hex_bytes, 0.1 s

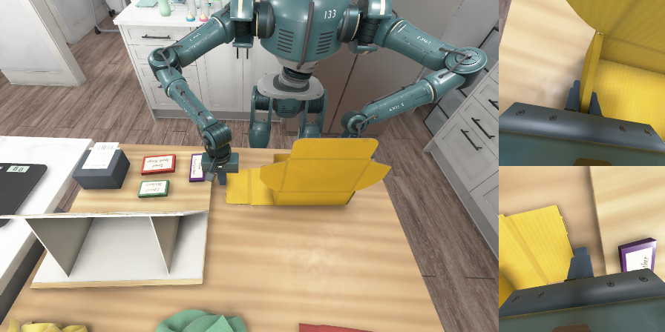R -80 648 468, -1 100 0, -100 -1 -1, 0. L 318 639 453, 0 89 -45, -100 -1 -2, 9. Base. Camera 660, 1 77 64, 100 -2 0

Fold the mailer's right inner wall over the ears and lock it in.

81E7F87E8800800800F62800800800800800800EDA800800800
